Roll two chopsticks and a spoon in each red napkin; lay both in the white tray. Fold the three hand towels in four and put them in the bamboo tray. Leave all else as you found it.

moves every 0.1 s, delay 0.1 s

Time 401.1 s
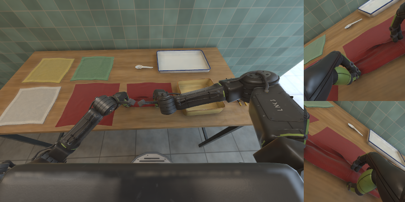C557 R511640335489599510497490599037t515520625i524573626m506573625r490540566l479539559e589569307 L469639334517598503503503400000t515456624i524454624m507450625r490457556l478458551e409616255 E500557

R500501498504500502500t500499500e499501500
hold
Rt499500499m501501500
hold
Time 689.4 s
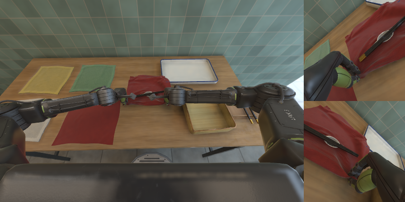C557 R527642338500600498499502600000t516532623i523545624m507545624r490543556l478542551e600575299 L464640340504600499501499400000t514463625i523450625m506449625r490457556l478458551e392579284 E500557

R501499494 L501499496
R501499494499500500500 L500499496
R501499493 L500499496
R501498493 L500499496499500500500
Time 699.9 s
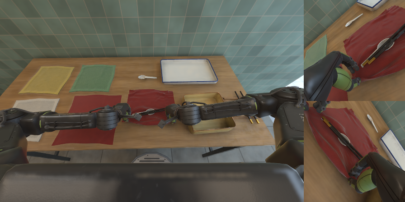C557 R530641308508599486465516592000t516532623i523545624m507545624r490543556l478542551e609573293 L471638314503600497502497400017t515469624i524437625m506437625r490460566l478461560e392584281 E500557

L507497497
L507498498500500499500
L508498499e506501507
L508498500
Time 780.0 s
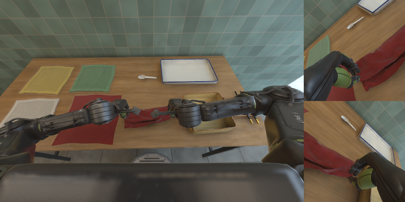C557 R529627309501600494499506600005t515537625i524557625m507557626r490540566l479539559e604575294 L471627311503599491501491400004t515463625i524444625m506444626r490460566l478461560e395593273 E500557

B461499499
B463500499
B475500499
hold
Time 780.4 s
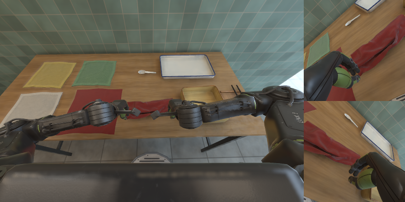C557 R529626309500600495499505600005t515537625i524557625m507557626r490540566l479539559e604575297 L470626311503600492501492400004t515463625i524444625m506444626r490460566l478461560e394593277 E500557

hold
hold
L500500501
hold
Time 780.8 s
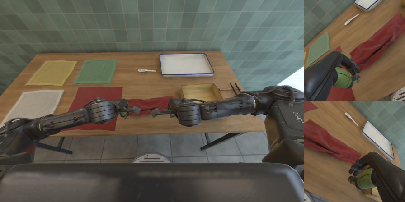C557 R529627310501600494499506600005t515537625i524557625m507557626r490540566l479539559e605574295 L471627312503599491501491400004t515463625i524444625m506444626r490460566l478461560e395593275 E500557

hold
hold
hold
hold
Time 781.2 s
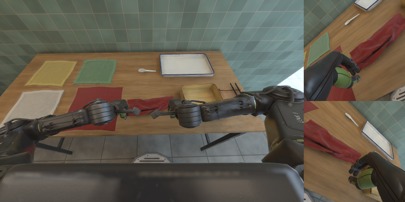C557 R529627310501600495499505600005t515537625i524557625m507557626r490540566l479539559e605575297 L470627311503600491501491400004t515463625i524444625m506444626r490460566l478461560e395593276 E500557

hold
R499499506501499500500t500491500i500509500m500509500 L502501501501499500500
R499500513502497500500t500479500i500520500m500521500 L503504502
R499500519502496500500t500469500i500525501m500530500 L504506503501499500500
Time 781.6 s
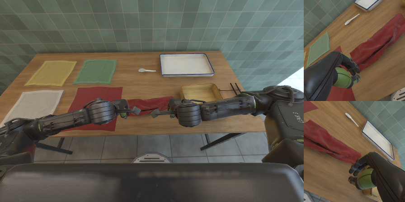C557 R529627311501600495499505600009t515535625i524559625m507559626r490540566l479539559e605574296 L471627312503600491502491400004t515463625i524444625m506444626r490460566l478461560e395593276 E500557

R498501522502496500500t500466500i500533500m500532500 L505506504502498500500
R498501523502496501500m500522499 L505506506502498500500
R498500523502496501500 L505507506502498500500
R498500523502496500500e501494502 L505507505502498500500
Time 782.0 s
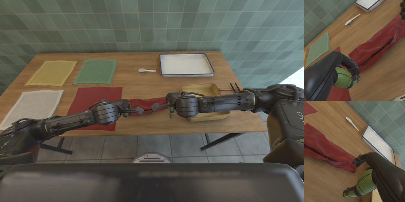C557 R528628321500600498492502600084t515497625i524596626m507596626r490540566l479539559e606573296 L473630314504600494504493400004t515463625i524444625m506444626r490460566l478461560e397595276 E500557

R498501524503495500500e500492503 L505507505502498500500
R498501524503495501500e499494502 L505507506502498501500
R498501524502496501500e499498501 L505506506502498500500
R498500523502496501500e498500501 L505506505502499500500
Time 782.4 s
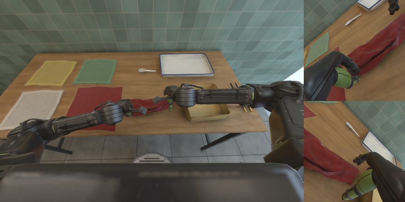C557 R527629333500600502485498599090t515494625i524599626m507599625r490540566l479539559e606570297 L475634318503600497507497400004t515463625i524444625m506444626r490460566l478461560e401598277 E500557

R498500521502496500500e497498503 L504506504502499500500
R498500519502496500500 L504506504502498500500
R498500516502497500500 L504504504
R499500509 L502502502501499500500
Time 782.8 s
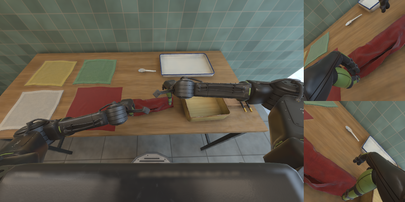C557 R526629342499600504479496598090t515494625i524599626m507599625r490540566l479539559e605569298 L477637320503600499509499400004t515463625i524444625m506444626r490460566l478461560e403600277 E500557

hold
hold
hold
hold
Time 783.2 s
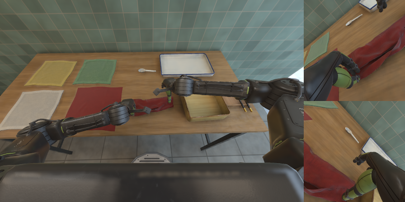C557 R526629344499600505478495597090t515494625i524599626m507599625r490540566l479539559e604569298 L477638321503600500510500401004t515463625i524444625m506444626r490460566l478461560e403600277 E500557

hold
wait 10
R497502501501499501500 L500500499
R495505502 L500502499
R494507503502500500500 L500503498
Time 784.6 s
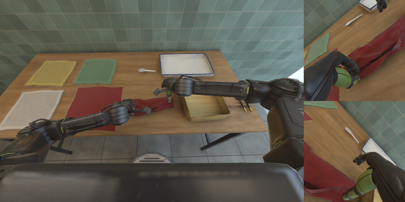C557 R525630345498600505478494597090t515494625i524599626m507599625r490540566l479539559e604570298 L477638321504600500510500401004t515463625i524444625m506444626r490460566l478461560e403601277 E500557

R493508504 L500503498
R492509503502500501500 L500503498
R493509504 L500503499499500500500
R493508504502500501500 L500502499
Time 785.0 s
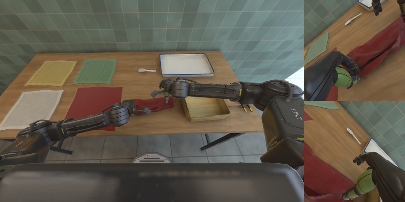C557 R523634346498600508478492597090t515494625i524599626m507599625r490540566l479539559e601573299 L477640320504600500510500401004t515463625i524444625m506444626r490460566l478461560e403601277 E500557

R493507503 L500502498
R494507503502500500500 L500502498
R495506503 L500502499
R497503501 L500501499
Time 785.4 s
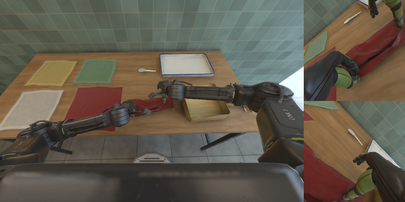C557 R520638349498599510478490597090t515494625i524599626m507599625r490540566l479539559e598576300 L477641320503600499510499401004t515463625i524444625m506444626r490460566l478461560e403601276 E500557

hold
hold
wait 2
R500500498 L500499498
R501501496501500501500 L500499497
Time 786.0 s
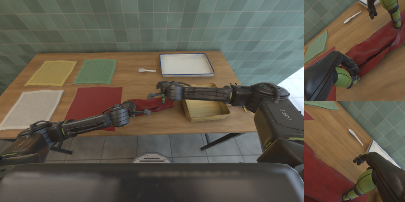C557 R519639349498599510478489597090t515494625i524599626m507599625r490540566l479539559e597577300 L477641320504600499510499401004t515463625i524444625m506444626r490460566l478461560e403601276 E500557

R502502494502500501500 L501499496
R502502494 L501500496499501500500
R502501494502500500500 L501500496
R501500494502500500500e502500499 L500499496
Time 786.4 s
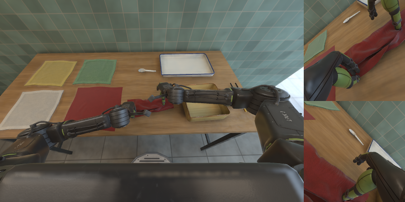C557 R519640347497599512478487597090t515494625i524599626m507599625r490540566l479539559e598578299 L478642318504600498509498400004t515463625i524444625m506444626r490460566l478461560e403602276 E500557

R501500493502500501500e503500498 L500499495
R501499494502500501500 L501499495
R501500493 L501499495
R501500493502500500500 L501499495
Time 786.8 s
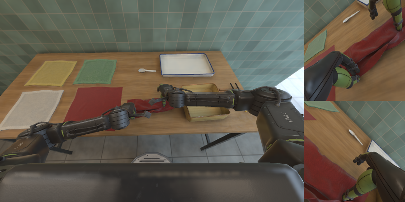C557 R520640345496599515478484596090t515494625i524599626m507599625r490540566l479539559e600579298 L478642317503600498509498400004t515463625i524444625m506444626r490460566l478461560e403602275 E500557

R501500494 L500499495
R501499494501500500500 L500499495
R501499493501500500500 L501499496
R501499493502500501500 L501499496
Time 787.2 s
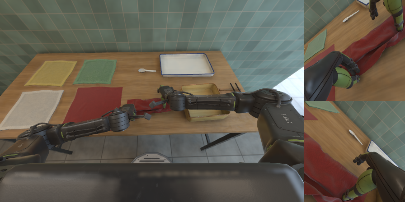C557 R520641342496598517478482596090t515494625i524599626m507599625r490540566l479539559e601580296 L478642315504600498509498400004t515463625i524444625m506444626r490460566l478461560e403603274 E500557

R502499494 L500499495
R502499494502500500500 L500499495
R501498493 L501499495
R501498493501500500500 L501499495
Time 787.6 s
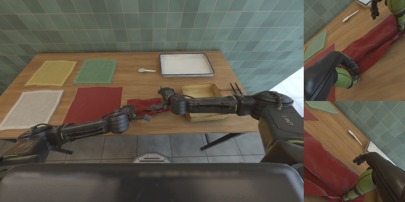C557 R521640340495598520478480595090t515494625i524599626m507599625r490540566l479539559e602581295 L478642313503600498509498400004t515463625i524444625m506444626r490460566l478461560e403603274 E500557

R501499494501500501500 L500499495
R501499493501500501500 L500499495
R501499493502500500500 L500499495e499498501
R501499494 L501499495
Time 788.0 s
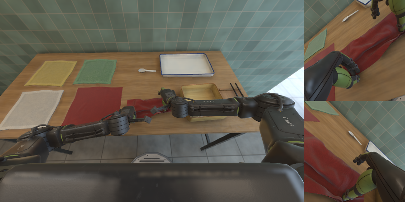C557 R521640337495598521478478595090t515494625i524599626m507599625r490540566l479539559e603582294 L478642311503600498509498400004t515463625i524444625m506444626r490460566l478461560e403603273 E500557

R501498494501500500500 L501499495
R501498493501500501500 L501499495
R501499493 L500499495
R501499494502500500500 L500499495
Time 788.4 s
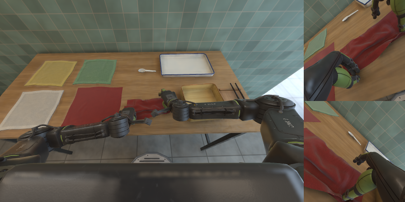C557 R521640335494597523479476595090t515494625i524599626m507599625r490540566l479539559e604583292 L478642309503600498509498400004t515463625i524444625m506444626r490460566l478461560e403603273 E500557

R501499494 L500499496
R501499493501500500500 L501499496
R501499493501500500500e502500499 L501499495
R501498493e502499500 L501499495
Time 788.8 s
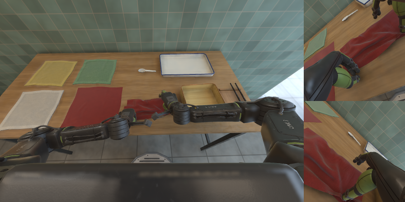C557 R522640332494597525479474594090t515494625i524599626m507599625r490540566l479539559e605584291 L479642308503600498509498400004t515463625i524444625m506444626r490460566l478461560e403604273 E500557

R501498494501500501500e502499499 L500499495
R501499494502500501500 L500499495
R501499493 L500499496
L501500497
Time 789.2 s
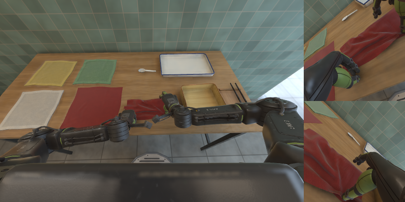C557 R522640330493596527479472594090t515494625i524599626m507599625r490540566l479539559e605584291 L479642306503600498509498400004t515463625i524444625m506444626r490460566l478461560e403604272 E500557

hold
L500499499
R500499499
hold
Rt500503499i500496499m500495500 Lt500504500i500495500m500495500
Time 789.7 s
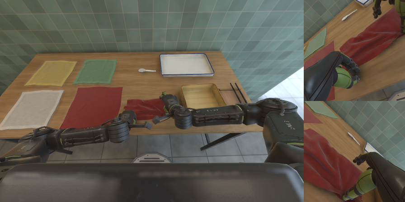C557 R522639329493596527479472594090t515494625i524599626m507599625r490540566l479539559e606584290 L479642306503600498509498400004t515463625i524444625m506444626r490460566l478461560e403605272 E500557

R500494497t500510499i500489499m500488500 L500493500t500516500i500483500m500483500
R500487495t500510500i500489500m500488501 L500486500t500527500i500477501m500477500
R500485496t500511500i500487500m500488500 L500484501i500478500m500478500
R500487497t500510500i500494500m500495500 L500485502
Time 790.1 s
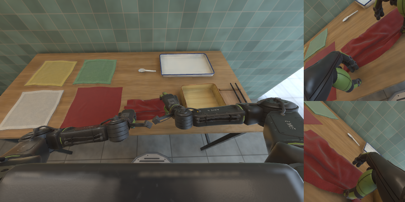C557 R522637328493596527479472594071t515503624i524589625m507589625r490540566l479539559e606583290 L479639306503600498509498400034t515478625i524428626m506428626r490460566l478461560e404604273 E500557

R500489500499500500500t500504500i500495500m500495500 L500487506501499499500
R500491502497500500500t500503500 L500489510501499498500
R499492505494500501500m500498500 L500490514501499497500t500501500
R499492507493500502500t500507499i499496500m500497499r500500498l500501498 L500490518501499497500e497492508
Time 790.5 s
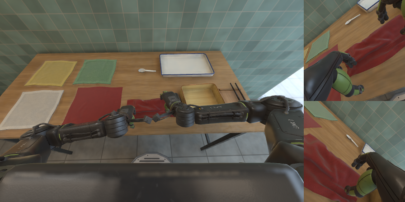C557 R522632329493597525479474594056t515511625i524581625m507581626r490540566l479539559e606581291 L479633309505600499510498401060t515490625i524416625m506415626r490460566l478461560e404603275 E500557

R499493509492500502500t500501500i500499500m500499500r499500500l501500500 L500491521501499497500e497491508
R498494509491500502500t499500500i500501500l500500501 L500493523502499496500e497493506
R497496509491500502500r500500501e499488507 L501496523502499496500e498495505
R498497508493499502500e499490505 L501497521
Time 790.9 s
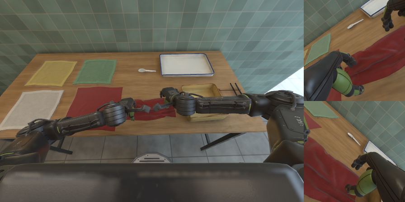C557 R521630332490599511480487597052t515513624i524580625m507580625r490540566l479539560e607575294 L479630320511599501512500401061t515491625i524416625m506415626r490460566l478461560e403599279 E500557

R498498508494499502500e500493503 L501498519501500498500
R498501507495500502500e498496503 L501500518501500498500
R497502507496500502500 L502501517501500498500
R497502507496500501500 L503501516
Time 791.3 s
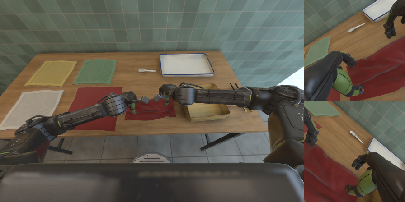C557 R520630336487599502479495598052t515513624i524580625m507580625r490540566l478539560e606573295 L480630329514599502512500401061t515491625i524416625m506415626r490460566l478461560e404598280 E500557

R498503506496500501500 L502503515500500499500
R498503505497500501500 L502503513
R498502503 L502502507500500499500
hold
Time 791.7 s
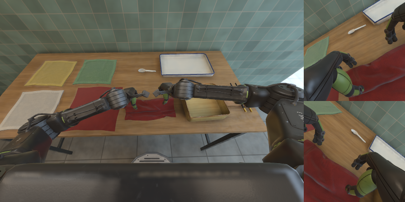C557 R519632338485599497479500598052t515513624i524580625m507580625r490540566l478539560e605573296 L481631334515599502512500401061t515491625i524416625m506415626r490460566l478461560e405598282 E500557

L500499499
hold
hold
hold
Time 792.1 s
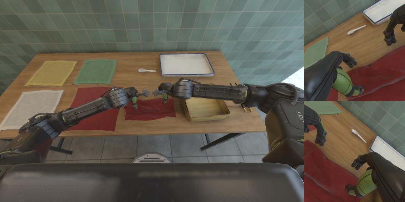C557 R519632339485599497479500598052t515513624i524580625m507580625r490540566l478539560e604573297 L482631335516599502512500401061t515491625i524416625m506415626r490460566l478461560e405598282 E500557

R501503499t500498500i500502500m500503500 L500502499t500503500i500497500m500497500
R501506499 L500505498
R501508500i500502500 L500507497
R500508500 L500507497
